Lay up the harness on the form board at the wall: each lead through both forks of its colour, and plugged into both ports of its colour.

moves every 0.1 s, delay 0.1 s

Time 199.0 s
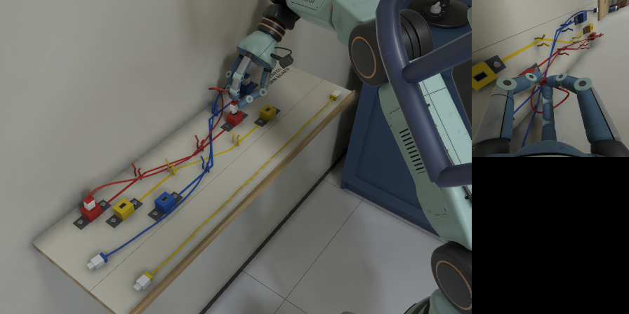C544 R498664461450566444416448514009t500477647i507497639m494498639e561605417

hold
R500501500
R500502499
R500504499
R500505499500500499500
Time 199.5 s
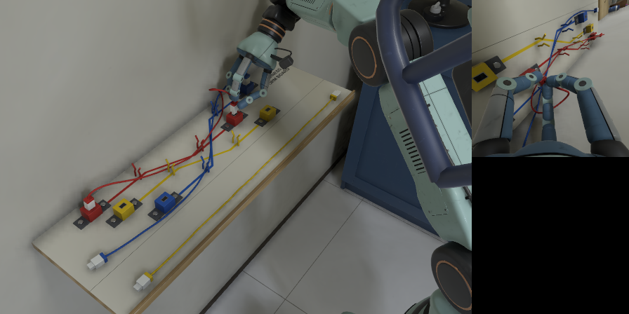C544 R498664461449566444416448515009t500477647i507497639m494498639e561605417

R500505500501502498500
R500504500503504496500m515497489
R500503499506508494500
R500502498508512491500
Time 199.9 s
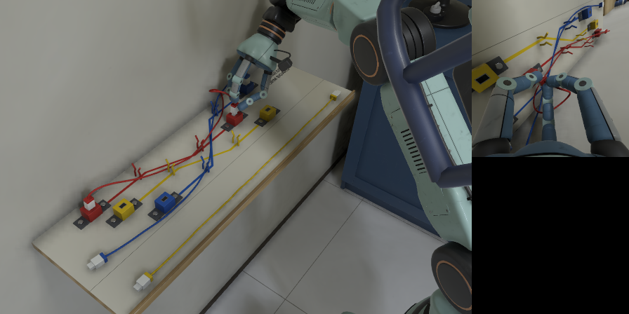C544 R498666461450570449415451517008t500477647i507497639m495498638e561603415

R500501498509514490500
R500501499510515491500
R500501499510516492500m516497489
R500501498510516493500m516496488
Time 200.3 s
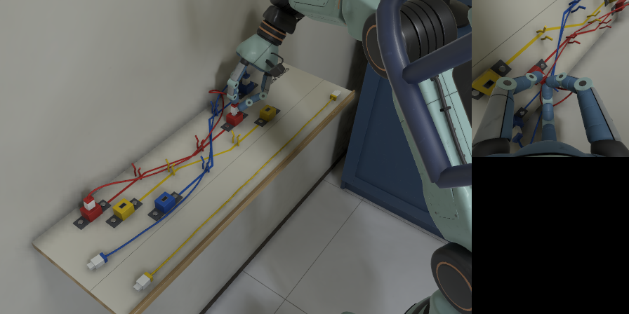C544 R498666461451582470413459529009t500477647i507497638m494497638e563593405

R500501498510515494500
R499501498510516495500m516495488
R499501499510516496500m516496488
R499501499510515496500
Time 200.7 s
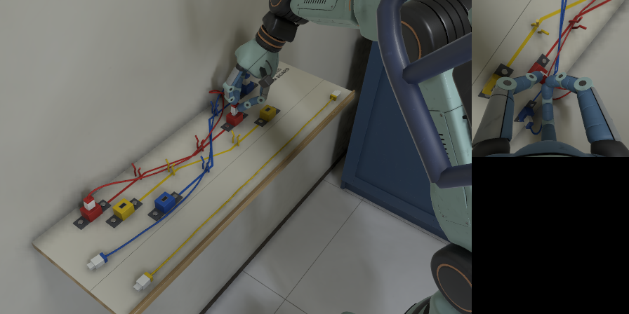C544 R498666461454588494419461543009t500477647i507496638m494497638e565584393

R499502499509514497500
R499502498508512499500
R499502499505507500500
hold
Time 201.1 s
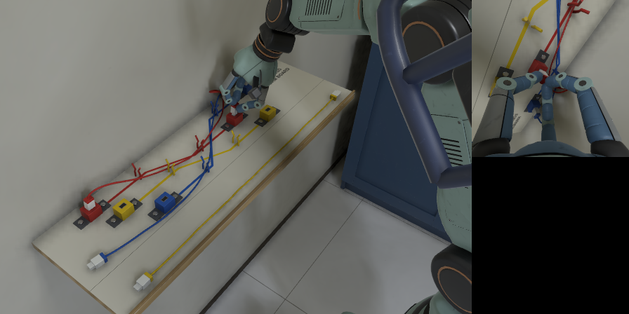C544 R498666461457589513427457552009t500477647i507496638m494497638e567579384

hold
hold
hold
R500505500501503500500
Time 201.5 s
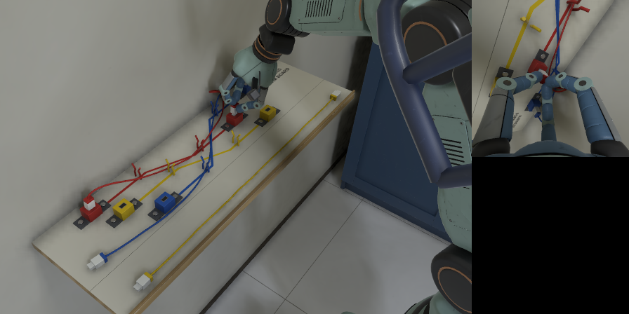C544 R498666461457589514427457553009t500477647i507496638m494497638e567578383

R500508500502505500500
R499510500504506499500
R499512500504506499500m517495488
R499513500504506500500
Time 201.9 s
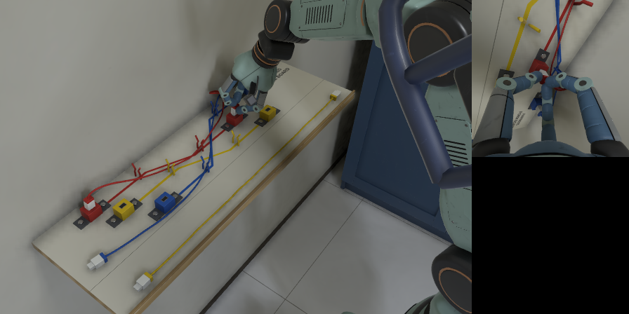C544 R498667461459589522431454556009t500476647i506496637m494497637e568578381

R498514500503505500500
R497513500i484497490
R499510500i483496489
R499504500
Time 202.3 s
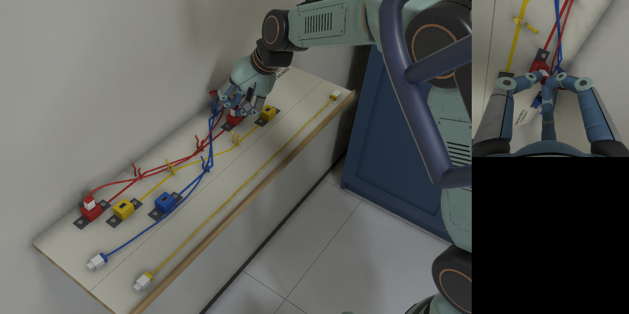C544 R498668461460587528434452558009t500476647i507496637m494497637e568577379

R499499500
R500498500
Rm517495488
R500500500
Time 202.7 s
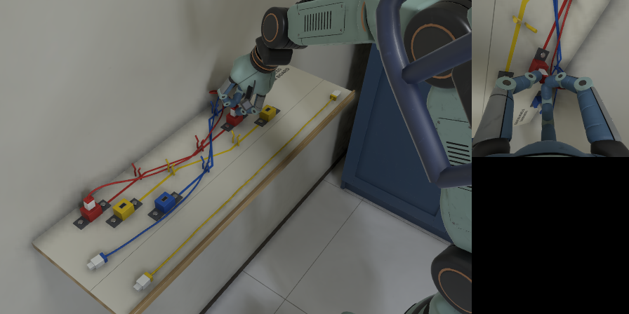C544 R498668461460588527434452558010t500475648i507495637m494496637e568577379

hold
Rt500500499i502510504m498508504
Ri519523511m479522511
Rt500500499i522525511m476524511
Ri520519507m478519507
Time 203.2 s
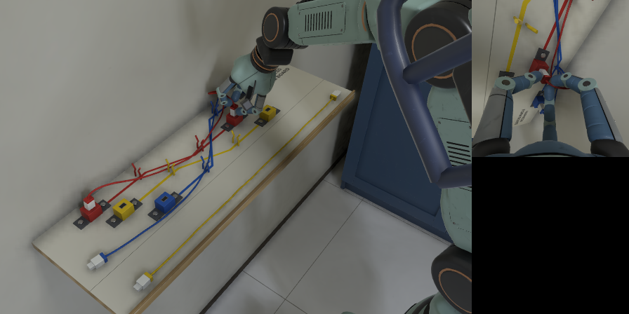C544 R498668461460588527434452558024t500476647i515509645m485509645e568577379

Ri504501501m496502501
Ri496494498m504495498
Ri494493498m507493498
hold
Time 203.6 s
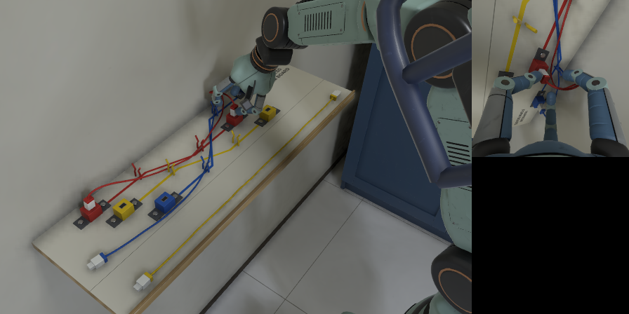C544 R498668461460588527434452558038t500475647i524515648m476515647e568577379

R501500499
R504498497
R508496494
R514494490
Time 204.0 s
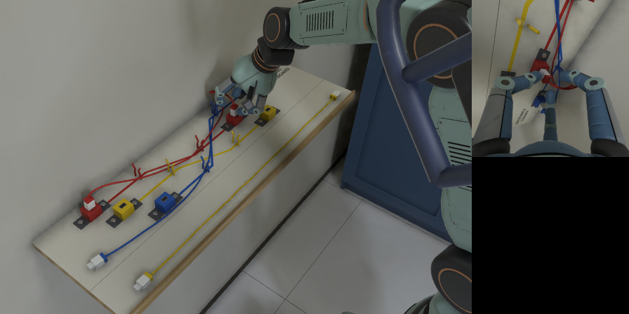C544 R499667460460588527434452558034t500475647i522513647m479513647e569576378

R518492487500501500500
R517490484
R512490480499502500500
R499492476498505499500
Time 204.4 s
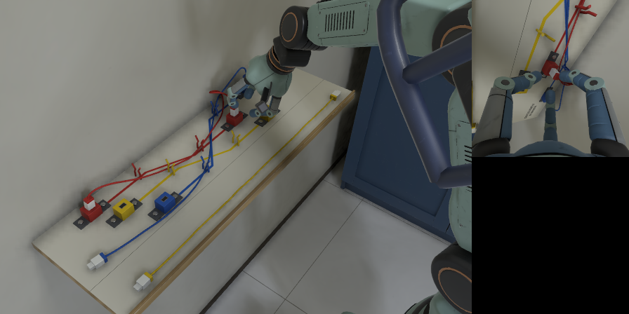C544 R506663454460587528435452559034t500475647i522513647m479513647e574573371

R484494472498507499500
R468496469498508499500
R457497465497510499500
R451498463497511499500
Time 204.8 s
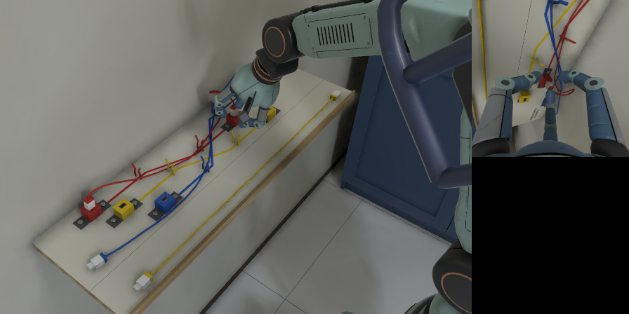C544 R498661441465589529441455567034t500475647i522513647m479513647e577571366

R449498462497511499500
R450498463497511500500
R449498462498511500500
R449498462498511500500
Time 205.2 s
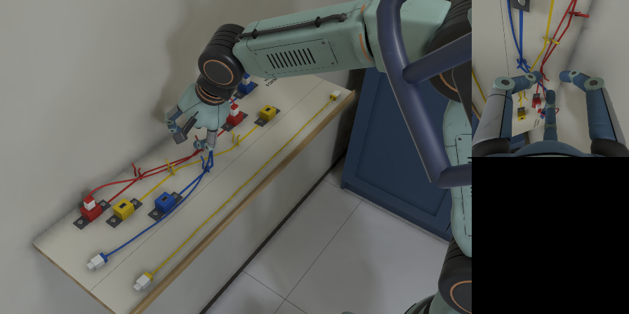C544 R476660425472591531452458578034t500475647i522513647m479513647e569574368

R452498464498511500500
R459498469498510500500
R465499474499508501500
R477500483499506501500
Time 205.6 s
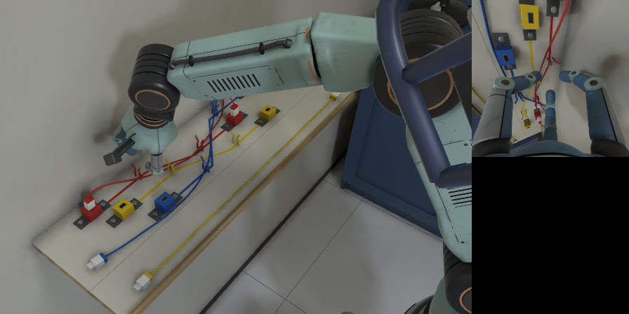C544 R456659410478592533465461585034t500475647i522513647m479513647e554580369

R487500490499504500500
R494499496
hold
R500500500500500501500
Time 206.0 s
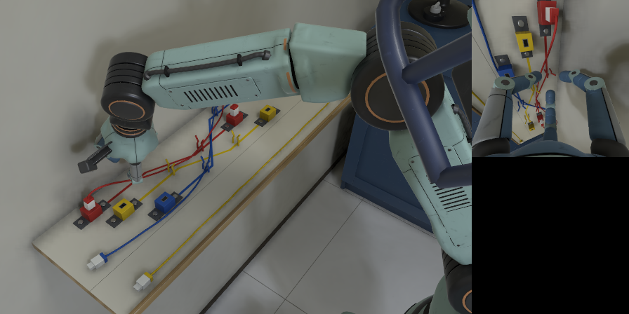C544 R451659406480592534469461587034t500475647i522513647m479513647e547584368

hold
hold
R501504501498502496500t500505500i495497500m504497500
R501510503496503491500
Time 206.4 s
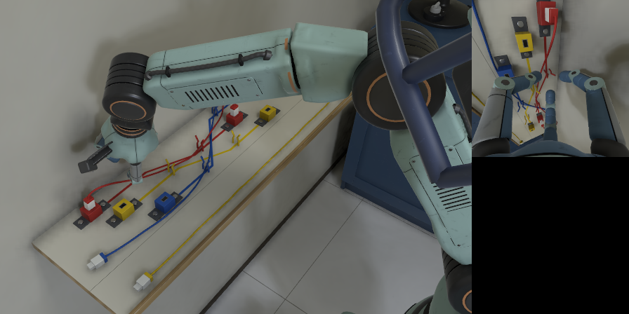C544 R451659406480592533469462587033t500476647i521513647m479513647e548584368

R501518505495505486500t500505500i495497500m504497500
R502522506494506484500t500505500i495497500m505497500
R503523507495505486500t500505500i495497500m505498500
R503521507496503490500t500505500i495497500m505497500
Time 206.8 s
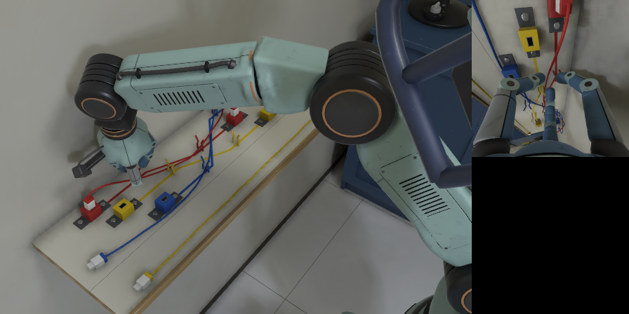C544 R452667408501596526470475592019t500483647i515509647m484509647e537592371

R503517506498502495500t500505500i495497500m505497500
R502512505t500505500i496497500m505497500
R502505503t500504498i494496497m506497497
Rt500511494i485491491m514492491
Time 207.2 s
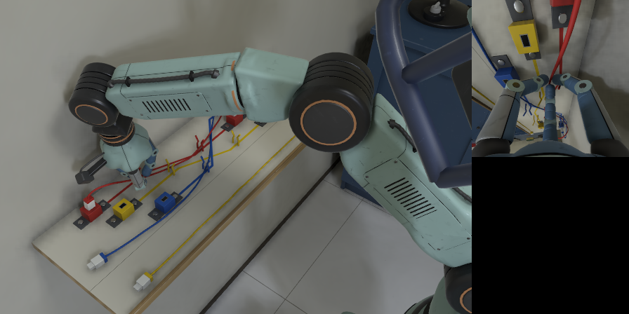C544 R454674410508597524470480593006t500489647i510506647m490506647e532598373

Rt500501500i499500500m501500500
Rt500501500i497498499m501499500
Rt500506497i490495494m507496496
Rt500512493i484491489m513492491
Rt500509495i487493491m511494493
Rt500508496i488493493m509495494
Ri489494494
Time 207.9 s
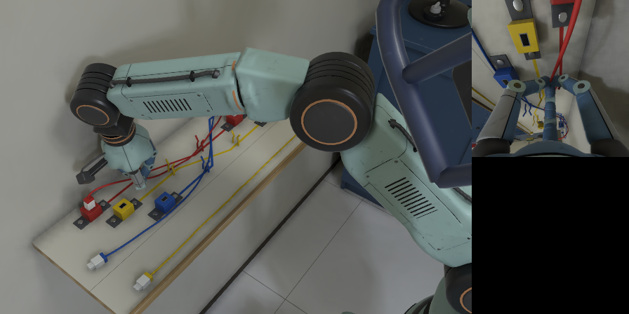C544 R454674410508597524470479593000t500492645i507504645m495503644e532598374

R499497499501500501500t500507497m508496495
R498493497503500503500t500506497
R497489496505500506500i490494494m507496496
R496486496506500508500t500505498i491495495m506497497
R495486496507500509500t500504498i492496495m505497497
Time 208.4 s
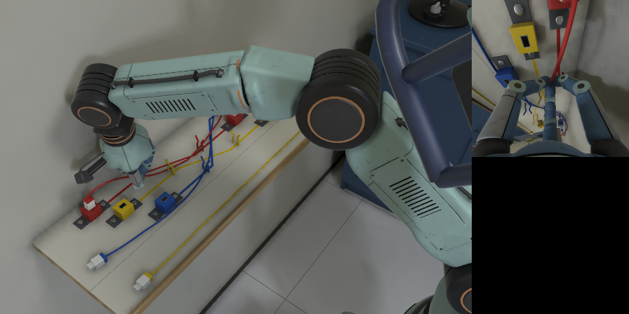C544 R453671409504596528471474592000t500492645i507504646m495503644e534595372

R494487498508500510500i493496496m504498498
R492491502509500511500t500503499i494497497m503499499
R490496506508500511500t500502499i495497497m502499499
R490499507506499508500i495498498m501500500
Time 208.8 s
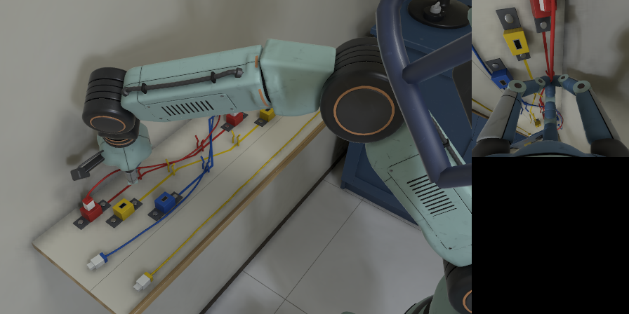C544 R450665409490591539477459588000t500492645i507504646m495503644e540589369

R493500506504499505500t500501499i496498498
R496500503t500501500i497498499m499500501
R499500501t500501500m499501501
Rt500501500i498499499
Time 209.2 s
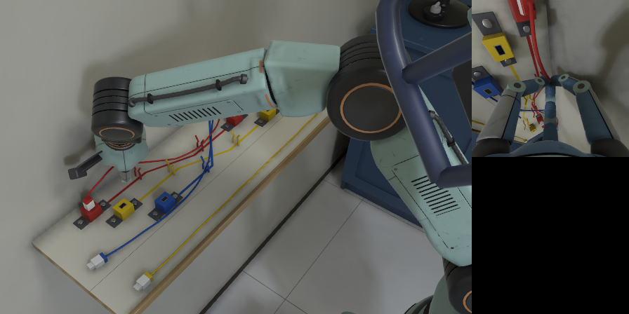C544 R446665411482588545480452585000t500491646i508504647m495503645e541588369

hold
hold
R499500501502494498500m499500500
R498501501504489496500
R498504501504486494500
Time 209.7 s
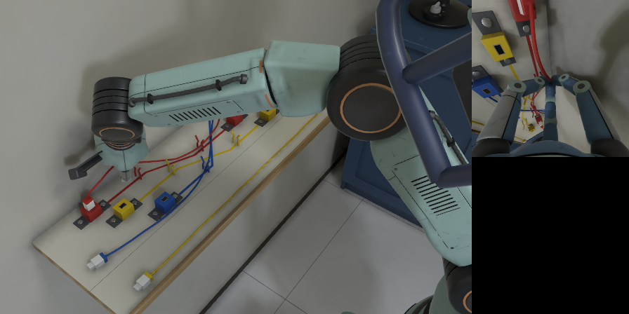C544 R446665412481587545476451584002t500490647i508505647m494504646e541588369

R498508501504486494500
R499512500504490495500
R499515498504492495500
R499516495505488492500
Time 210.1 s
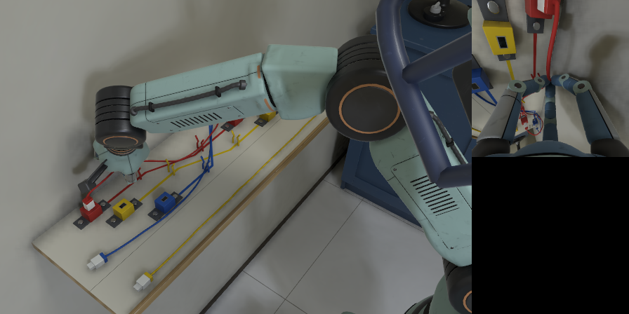C544 R445668412480586547457449575002t500491646i508505647m493504646e540589369

R499515493508483488500
R498513493509482487500
R496512494508485488500
R496508495504491493500
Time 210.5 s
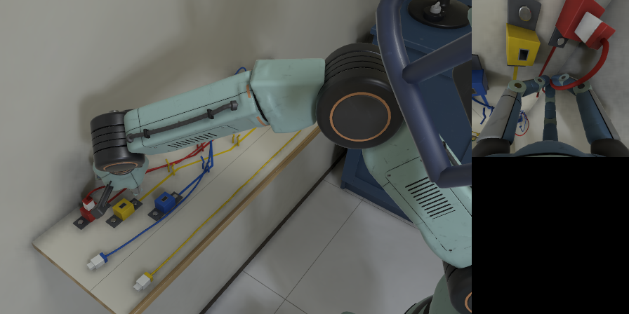C544 R445675410482584552434451557002t500491646i508505647m493504646e537591367

R496505494501497497500
R498502496
R500501499500500500500
hold
